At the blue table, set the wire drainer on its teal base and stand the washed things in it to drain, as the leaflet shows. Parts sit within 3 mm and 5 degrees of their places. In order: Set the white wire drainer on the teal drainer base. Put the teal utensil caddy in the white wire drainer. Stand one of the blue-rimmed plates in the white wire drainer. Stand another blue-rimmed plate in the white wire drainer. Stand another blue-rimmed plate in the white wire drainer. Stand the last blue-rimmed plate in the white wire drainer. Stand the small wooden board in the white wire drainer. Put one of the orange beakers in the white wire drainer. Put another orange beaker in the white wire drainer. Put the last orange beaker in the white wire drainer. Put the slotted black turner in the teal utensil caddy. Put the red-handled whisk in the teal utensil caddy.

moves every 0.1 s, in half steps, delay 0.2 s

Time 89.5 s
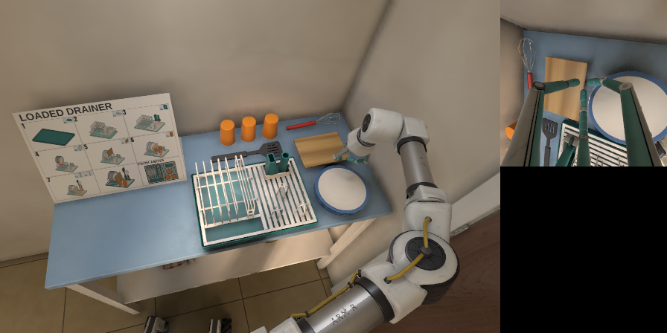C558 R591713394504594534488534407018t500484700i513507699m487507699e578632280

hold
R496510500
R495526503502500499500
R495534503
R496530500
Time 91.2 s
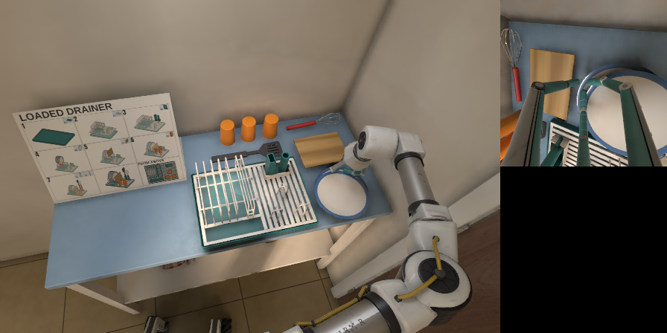C558 R590720385505594534489535407018t500484700i513507699m487507699e583636272

R495472491504500500500
R496458480511500499500
R493454449521500498500
R489458420529500496500
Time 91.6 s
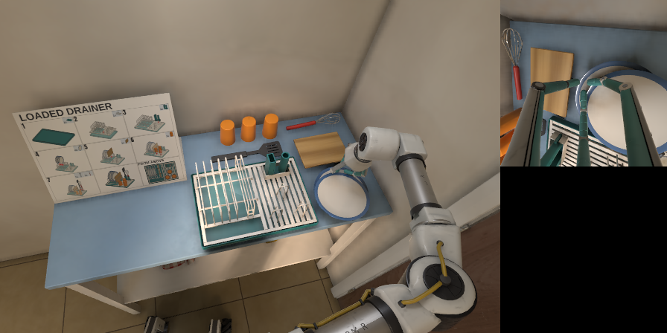C558 R589716384505593536489536408018t500484700i513507699m486508699e584636268

R483472391538500495500
R480482374543500495500
R477492365546500496500
R475496361547500495500e476614281
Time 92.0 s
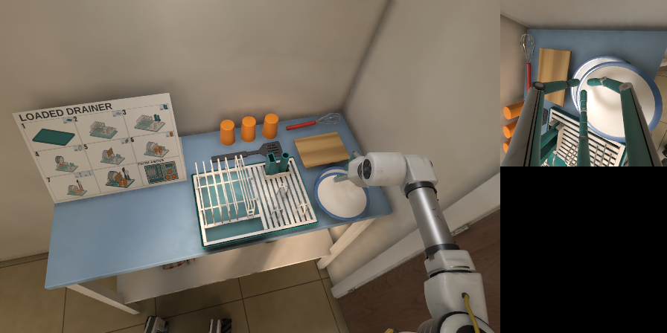C558 R588711370507584554490554417018t500484700i513507699m486508699e591645241

R474504359547498495500e447620283
R474508362546498493500e422616290
R475512368545498494500e399604300
R477516376543500495500e386584321
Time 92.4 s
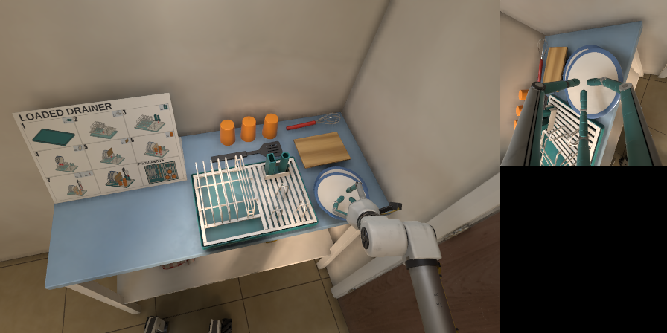C558 R585710348510566575492575435018t500484700i513508699m486508699e585664205

R481522401537500496500
R487526430528500497500e429516406
R495532469519500497500e473486458
R498534496512500498500
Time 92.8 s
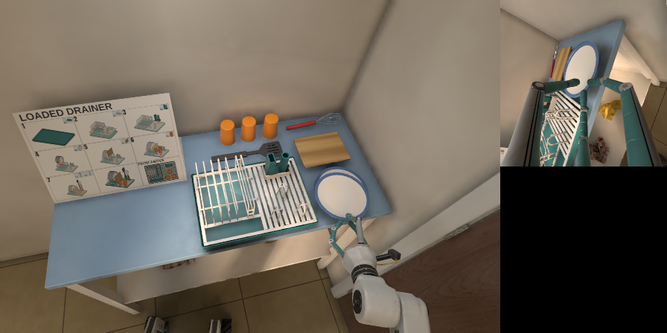C558 R582712331511548587494588453018t500484700i513508699m486508699e568675179

R498526508509500500500
R498514508
hold
hold
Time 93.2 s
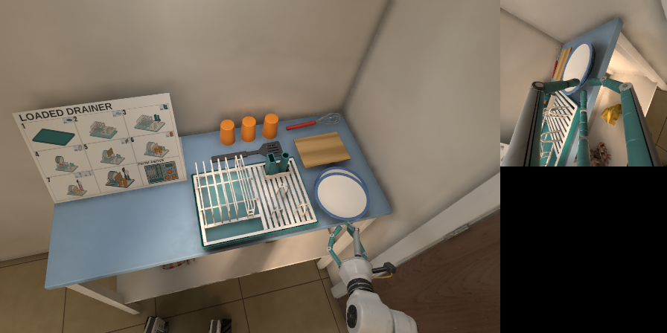C558 R583717330512542590495591458018t500484700i513508699m486508699e567674177

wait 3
R495496503
R493496504
hold
R495498503
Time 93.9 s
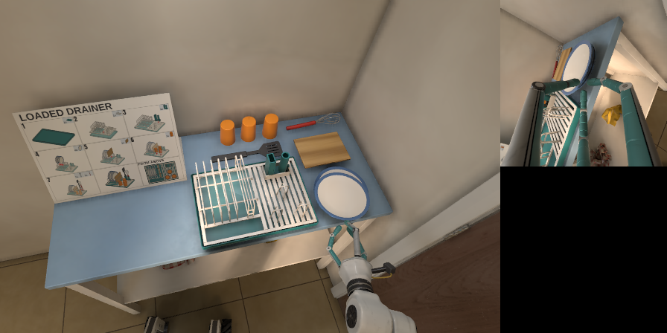C558 R583717331511542590495591458018t500484700i513508699m486508699e567674177

hold
hold
hold
R497498511
R497502520
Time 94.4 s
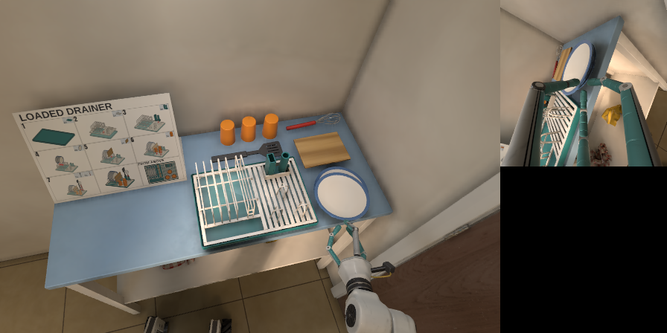C558 R583717331511542590495591458018t500484700i513508699m486508699e567674177

R499506528
R499508528
R499510528499500498500
R499510528
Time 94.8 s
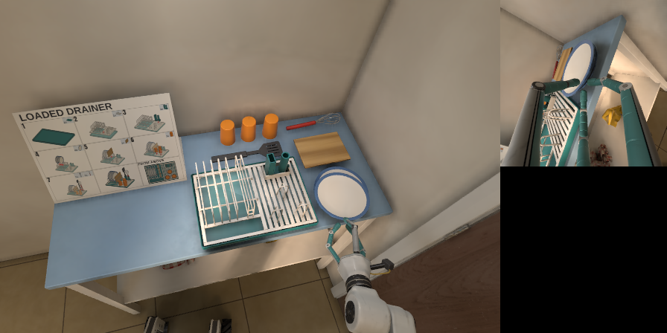C558 R583718334511542590495591458018t500484700i513508699m486508699e569676181

R500508525
R499506519
R498502510
hold
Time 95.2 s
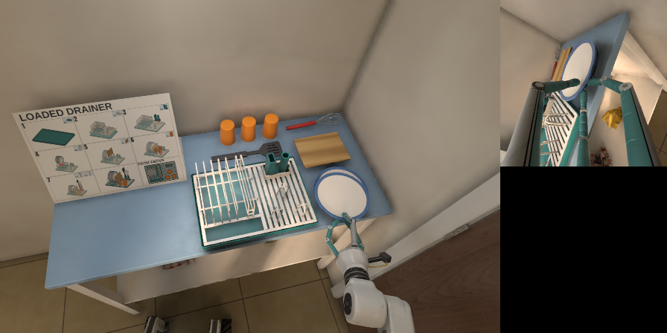C558 R583720339512542590495591458018t500484700i513508699m486508699e571679185

R496498502
hold
hold
Rt500506499i496497500m504498500
hold
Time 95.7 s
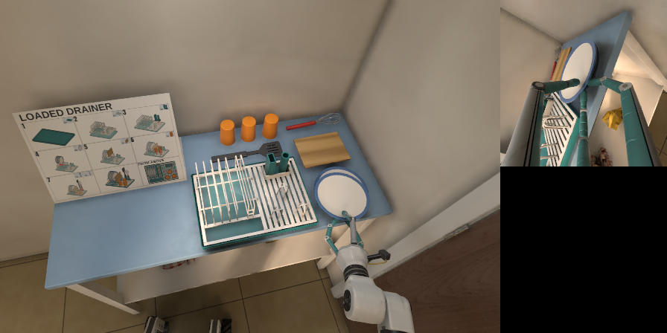C558 R583720340512542590495591458018t500484700i513508699m486508699e571679186

Rt500506500i496497500m504497500
Rt500504500i495498500m504497500
Rt500499500i495498500m504497500
Ri499500500m504498500
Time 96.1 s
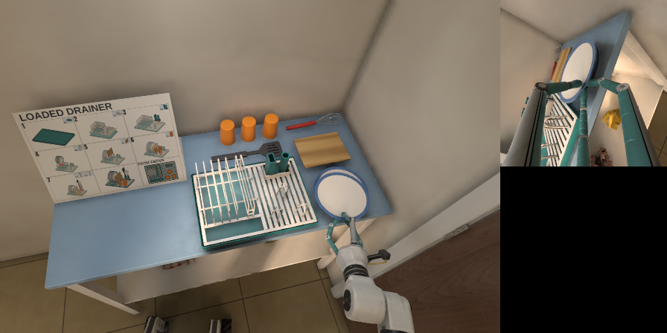C558 R583720340512542590495591458007t500491700i508505700m491505699e571679186

Rt500507498i494496497m506497497
Rt500520493i479487490m520488490
Rt500530487i466480480m533481480
Rt500532484i463477476m537478476
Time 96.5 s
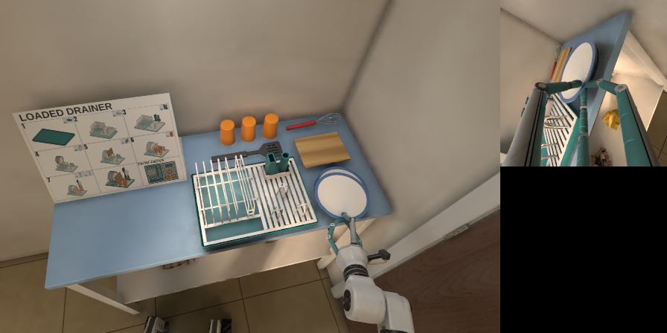C558 R583720340512542590495591458000t500492699i504504699m495504699e571679186

R496490500498500501500m536478477
R496476500497502504500
R494448501493504508500t500530486
R489416501488508516500e512492514
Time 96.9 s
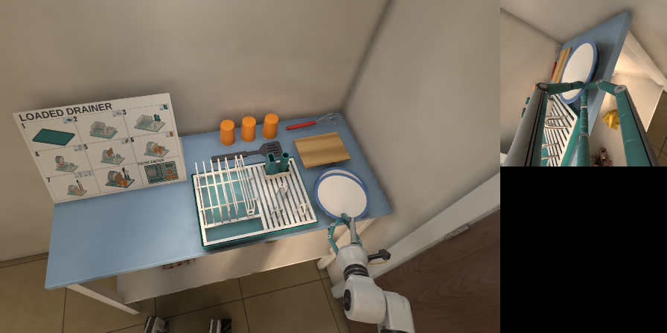C558 R583719340512543590494590458000t500494698i503504698m496504698e571679186

R478390505483514523500e525484530
R464374505478518530500e538476550
R447372508475520534500e551460570
R430378510473522535500e560448586
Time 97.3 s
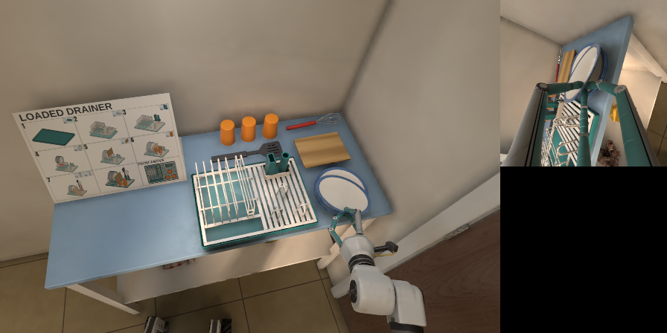C558 R581705340512552585481585451000t500494698i503504698m496504698e575677190

R414388512473522535500e562434603
R400400513473522535500e559424614
R389410514473522535500e553414619
R385420514473522535500e542406625
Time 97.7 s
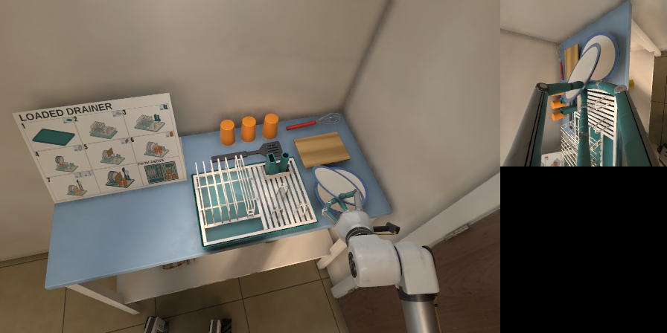C558 R568687341509567574458570442000t500494698i503504698m496503698e585666207

R381426516473520535500e531404626
R379434515473520535500
R377436516473520535500
R374440515474522537500
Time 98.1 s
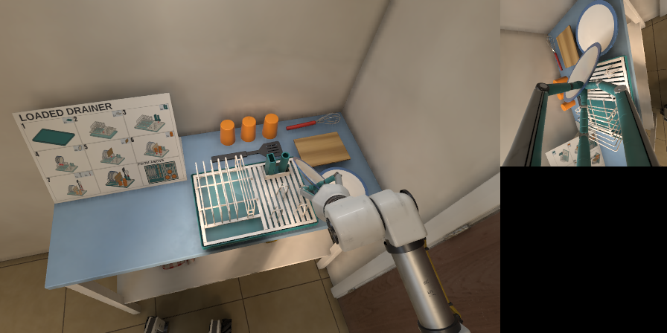C558 R548676343503579562439550439000t500494698i503504698m496503698e591649229

R374444515474522537500
R374448515474522537500e479416600
R374452515473520535500
R374452515474520537500
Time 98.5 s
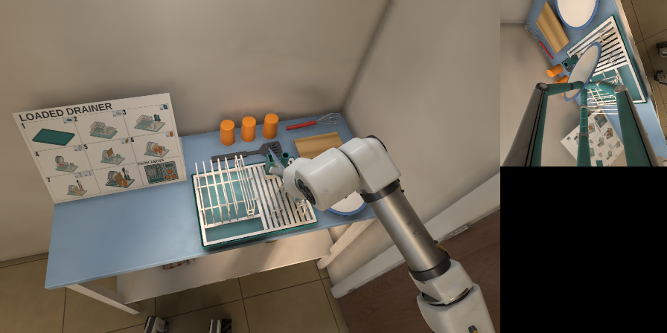C558 R527667345492587549423526442000t500494698i503504698m496503698e589633249

R374456515474520537500
R373458516474522537500
R373462516474522537500e461456575
R373468516474520537500e462462568
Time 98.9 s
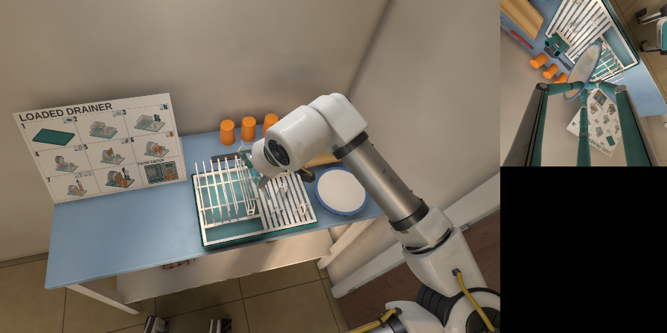C558 R505660347479591536414500450000t500494698i503504698m496503698e583621265

R381478514475518534500
R395490511481516528500
R418504508486512521500
R447520503492508515500
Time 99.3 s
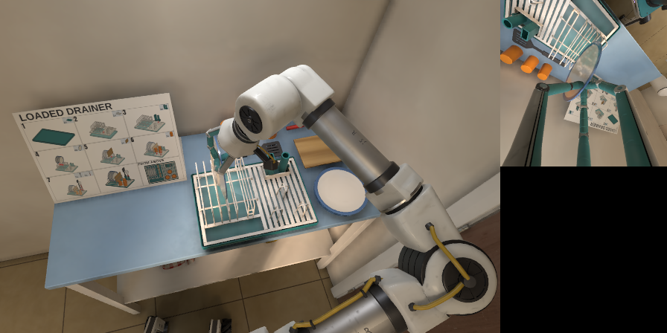C558 R484656349466590526411477461000t500494698i502504698m496503698e575615277

R470522500496504509500
R487516498
hold
hold
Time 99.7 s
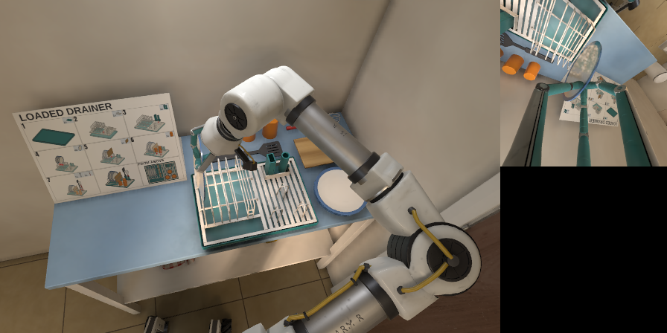C558 R477660350461589523411470466000t500494698i502504698m496503698e574616280

hold
hold
hold
hold
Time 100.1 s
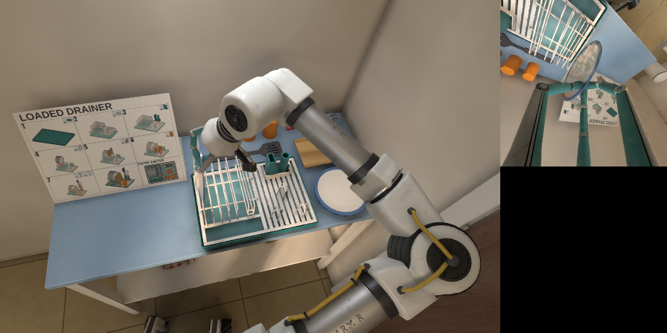C558 R477660350461589523411469466000t500494698i502504698m496503698e574616280

R497498495
R499498494
hold
hold
hold
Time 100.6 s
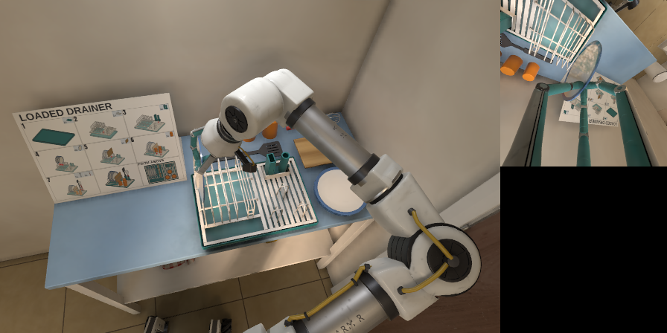C558 R477660349461589523411469466000t500494698i502504698m496503698e574616280

R495498498501498497500
R493498499502498492500
R491500500503496489500
R491500500503496489500
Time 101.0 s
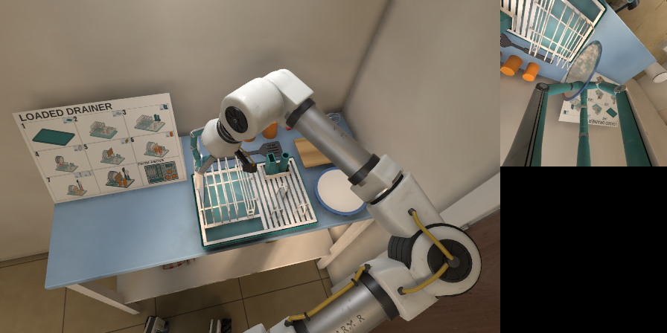C558 R477660349462589523411471465000t500494698i502504698m496503698e574616280

R491500500503496489500
R493502499503496489500
R493510499
R496524497
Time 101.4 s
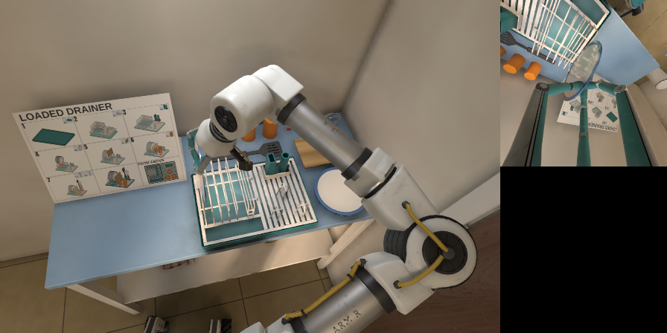C558 R476661350467591524410477463000t500494698i502504698m496503698e571613283

R502538499
R506548499e511520492
R506552499
R504552500499500503500
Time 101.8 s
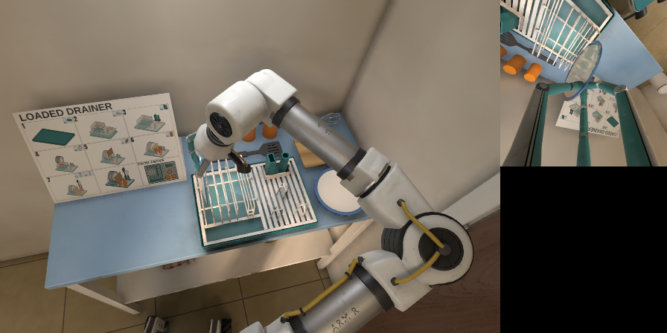C558 R477667350468592524410479462000t500494698i502504698m496503698e572615283

R504552498498500505500
R502550499498500505500
R501544497
R498536496500500504500
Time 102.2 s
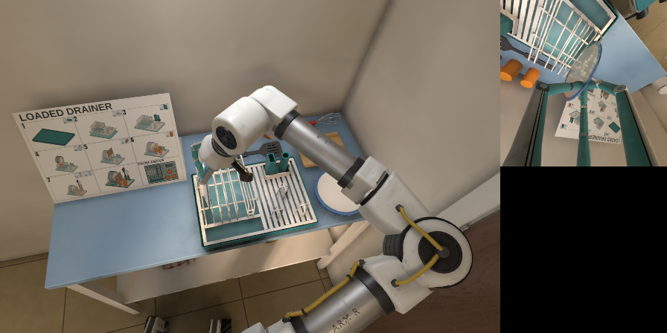C558 R478676350466591524410477462000t500494698i502504698m496503698e574619282

R498526496
R496520497
R497512499
R497510499
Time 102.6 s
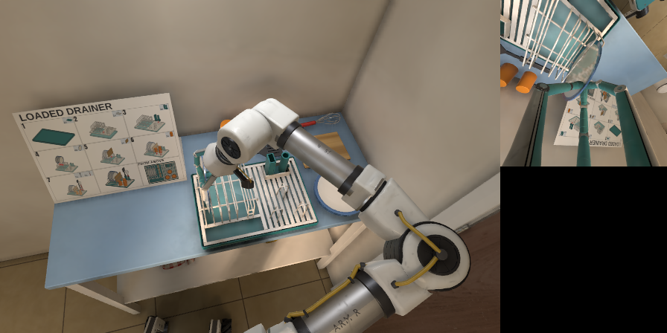C558 R478682350465591523411475462000t500494698i502504698m496503698e575622282

hold
hold
hold
hold
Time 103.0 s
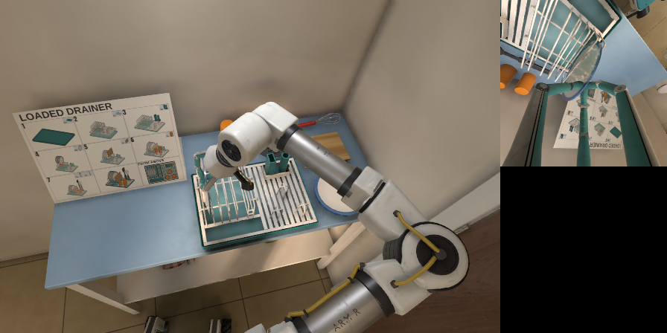C558 R478683350464590524411475462000t500493699i503505699m495504699e575623282

Rt500516494i481488491m519489491
Rt500501500i500500501m500500501
Rt500499500i501500500m499500500
Rt500499499i501500499m499500499
Rt500499499i501500499m499500499
Rt500498499i502501499m499501499
Rt500497500i503501500m498501500
Rm498501500
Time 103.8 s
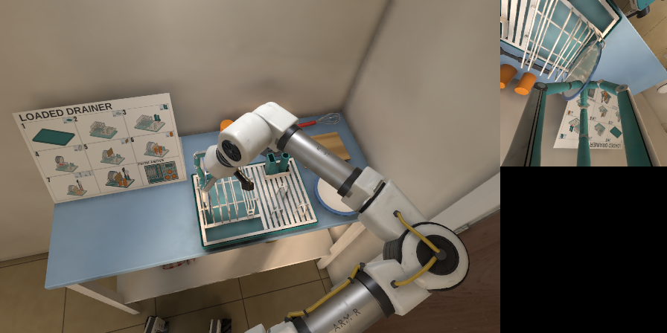C558 R478683350464590524411475462005t500490698i505506698m493505698e575623282

Ri504501501m497501501
Rt500499501i504501501m497501501
Rt500498501i504501501m497501501
hold
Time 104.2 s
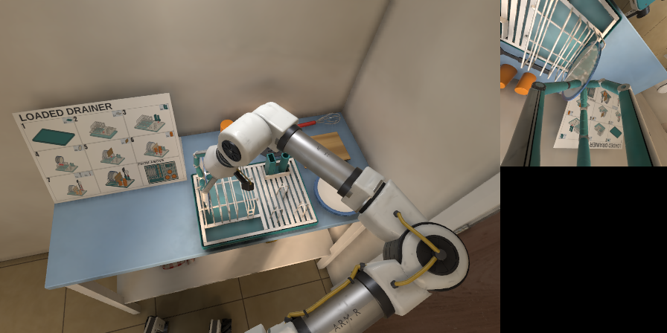C558 R478683350464590524411475462011t500488698i509507699m490506699e575623282

Ri502500500
hold
Ri501500500
hold
R498494496
R502478492501498497500
R510460488501494497500
R527452490502490495500
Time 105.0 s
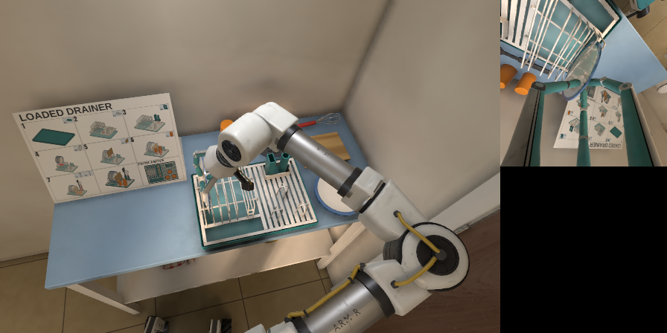C558 R478683350464590524411475462015t500486699i512507699m488507699e575623281

R546456498504488491500t500498500i501500500m498501500e513496473
R577472513506482486500e520502465
R601486528507476483500m499501500
R619502540507472480500
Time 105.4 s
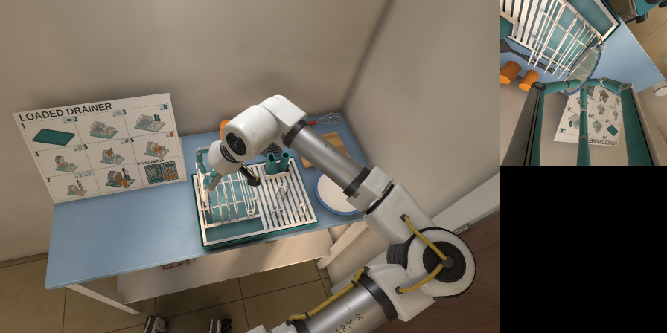C558 R483676350466591523412479457017t500485699i513507699m487507699e577621278

R627514546507470478500
R626524548508468477500
R624526549508468477500
R624530549510468476500e510518485
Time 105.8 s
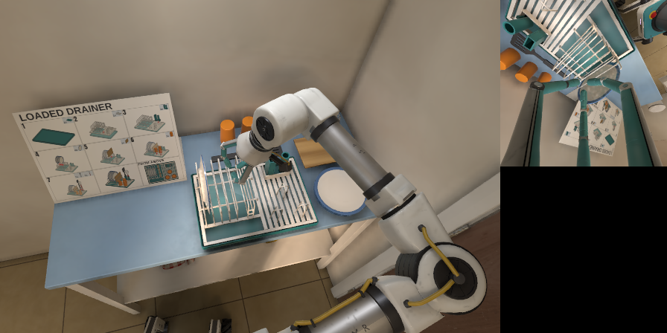C558 R504677356473594522419490442018t500484699i513507699m487508699e580625273

R625532551510470476500e508514489
R625534551509470475500e504512495
R622536550507470476500e503514501
R622538550507470476500e503516501
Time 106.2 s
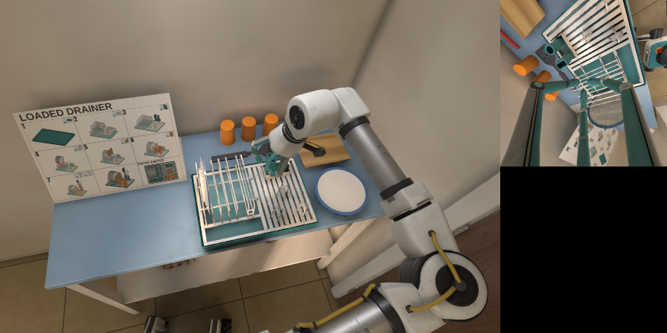C558 R525683366480595523431503428018t500484699i513507699m487508699e581628272

R622538550510470476500e502516504
R622538550510468476500e499514507
R622540550510468476500e497510511
R620542551510468476500e495512516
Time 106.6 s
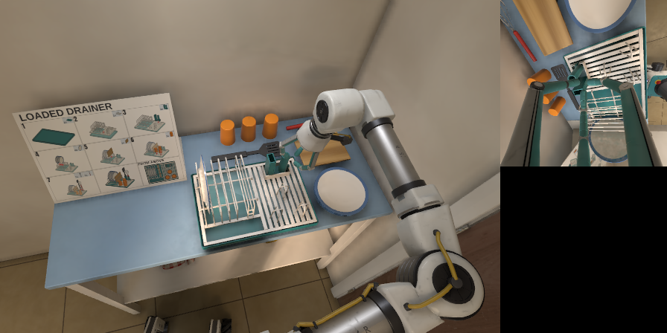C558 R547690375489596524446514417018t500484699i513507699m487508699e581630273

R620546551510470476500
R620548549510470476500
R616552547510470476500
R608560544510470476500
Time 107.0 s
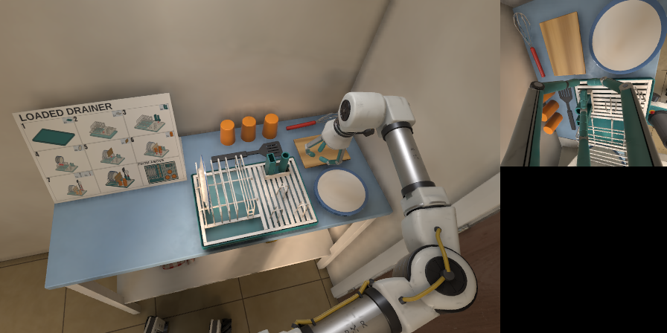C558 R568697384496596527464524410018t500484699i513507699m487508699e580632276

R593566538509474479500
R567566528508480485500
R540558515505486488500
R519538506
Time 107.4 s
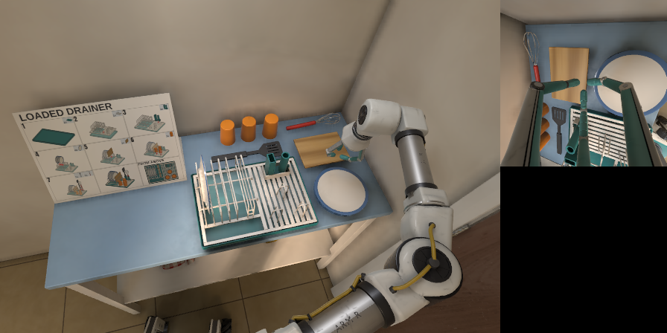C558 R587708392502595532483532407018t500484699i513507699m487508699e579637280

hold
R499504498
R496498497
hold
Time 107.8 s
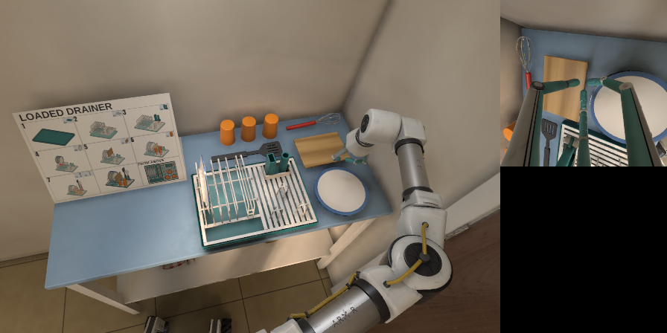C558 R591715394504594533488534407018t500484699i513507699m487508699e579639280

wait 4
R496494497
hold
hold
hold
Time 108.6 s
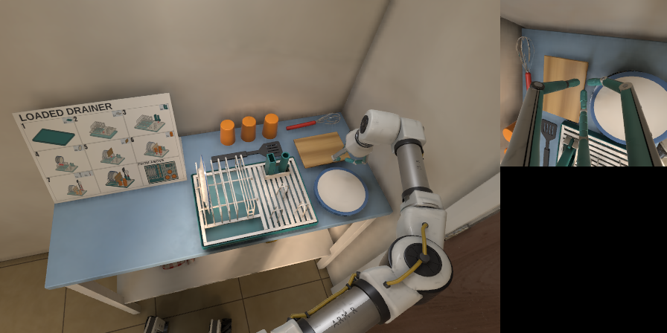C558 R591715394504594534488534407018t500484699i513507699m487508699e579639280

R497512495
R497528495
R497534495
R497530495
R496516488
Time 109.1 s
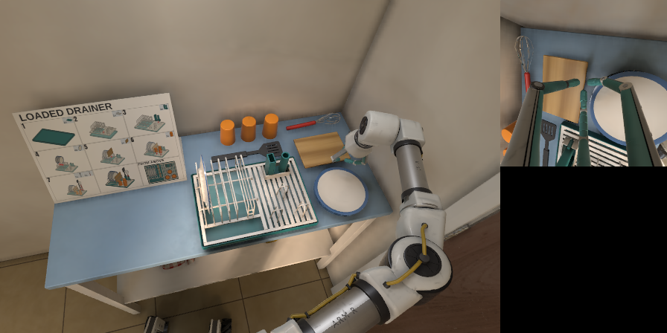C558 R590717394504594534488534407018t500484699i513507699m487508699e579640280

R494506480
R495500473
R493498474
R495498473
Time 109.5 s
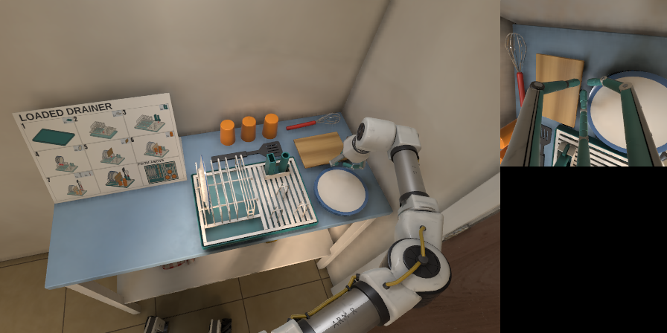C558 R590721392505594534488534407018t500484699i513507699m487508699e580641278

R495498473
R493500474
R495500473
R493500474501500502500
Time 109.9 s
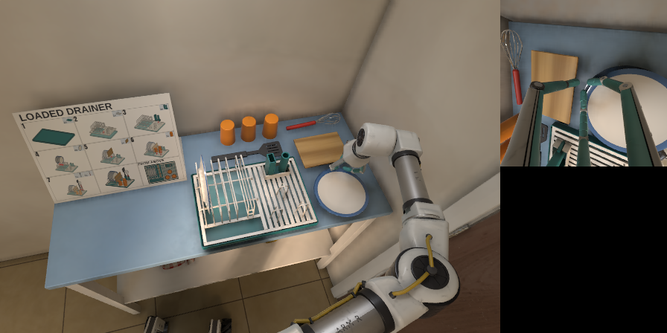C558 R590721388505594534488534407018t500484699i513507699m487508699e582641274

R495498478
R496494484i500501500
R496486493502500499500
R495472491506500499500i500502500
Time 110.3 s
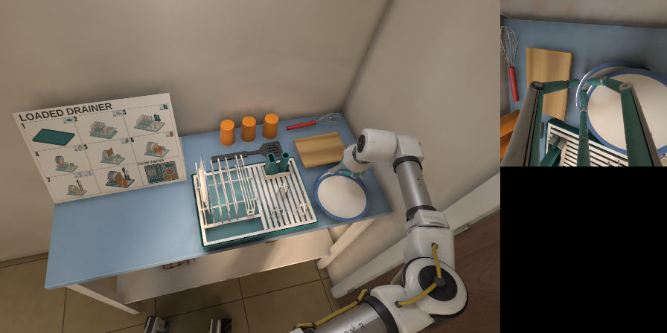C558 R589721385504594534488534407018t500484699i513507699m487508699e584641270

R495458478511500499500
R493454449520500496500i500500501
R490458422529500496500i500499500
R484470393538500495500
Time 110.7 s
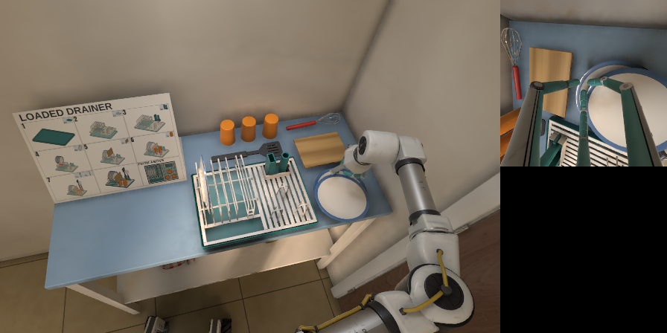C558 R589717383505592538488538408018t500484699i513508699m487508699e586641263

R480480374543500495500
R476492363545500494500e501558286
R474498359546500496500e480568281
R474504359547498495500
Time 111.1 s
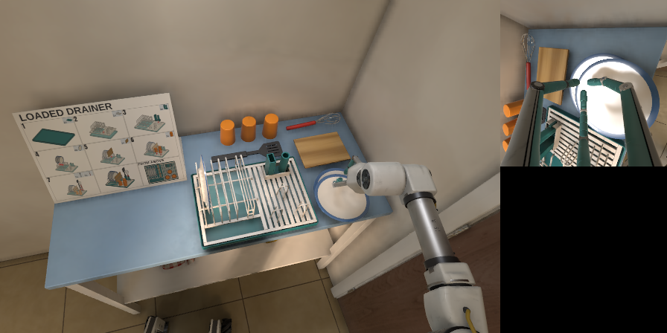C558 R588712367508582557489557419018t500484699i513507699m487508699e591648232

R474510362547498495500
R474514367545498494500e418556305
R477518376543498495500e408546325
R481520401537498496500e419528366
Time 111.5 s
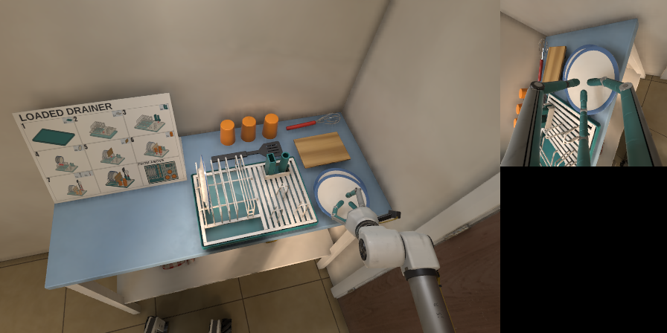C558 R585712345510563577492578437018t500484699i513507699m487508699e582659196

R486526432528500497500e443512415
R493530470520500499500e474504464
R495532498513500500500e496506497
R498526508e507502510
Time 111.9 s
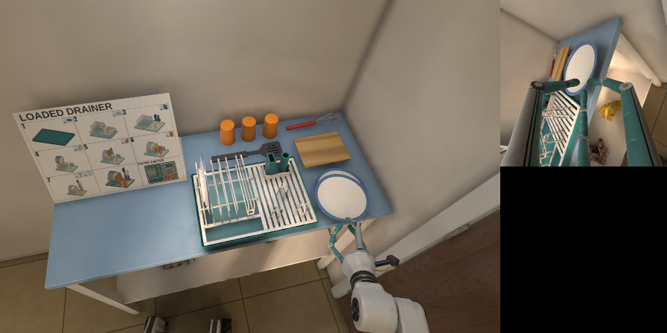C558 R583715330511546588494589454018t500484699i513507699m487508699e571664178

Re509498513
R496504505502500499500
hold
hold
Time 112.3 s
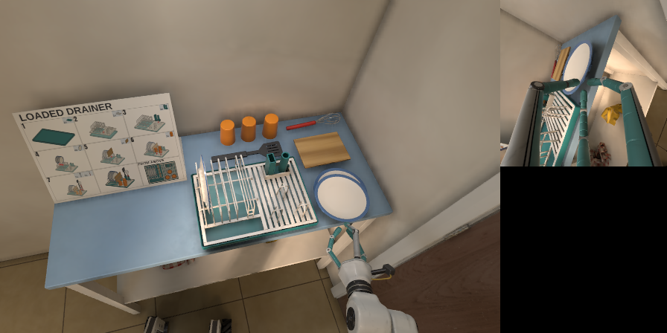C558 R583719330511542590494591458018t500484699i513507699m487508699e571666178

hold
R496500514
R497502524497500499500
R499506532
